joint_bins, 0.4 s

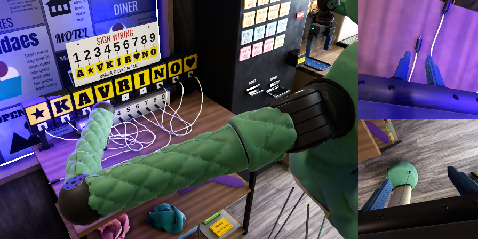R joints 83 82 -70 135 -82 100 -126, 508 -401 366, 0 0 -100, 0 -100 0, 110. L joints 47 68 -60 100 53 -96 124, 700 615 77, -4 42 -91, 100 8 -1, 30. Torso joints 718. Base. Camera -305 800 928, 71 -42 -57, -53 -85 -2

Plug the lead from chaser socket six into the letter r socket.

128 128 128 128 128 128 128 255 120 128 127 118 124 142 124 69 128 128 128 128
